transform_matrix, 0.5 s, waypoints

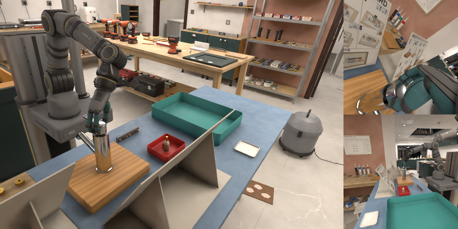R 496 -108 204, -5 -3 -100, 35 -94 1, 30, tips 12 16 104, 20 58 105, 4 59 105. Base. Camera 991 -430 560, -52 72 -47, 79 61 6
matrix: 0.937 0.345 -0.047 0.496 0.344 -0.938 -0.026 -0.108 -0.053 0.008 -0.999 0.204; gripper: 0.030; thumb: 0.012 0.016 0.104; index: 0.020 0.058 0.105; middle: 0.004 0.059 0.105
base: 0.000 0.000 0.000

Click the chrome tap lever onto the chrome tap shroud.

matrix: 0.936 0.347 -0.054 0.496 0.346 -0.938 -0.025 -0.108 -0.059 0.005 -0.998 0.203; gripper: 0.049; thumb: 0.013 0.004 0.104; index: 0.020 0.070 0.105; middle: 0.004 0.071 0.105
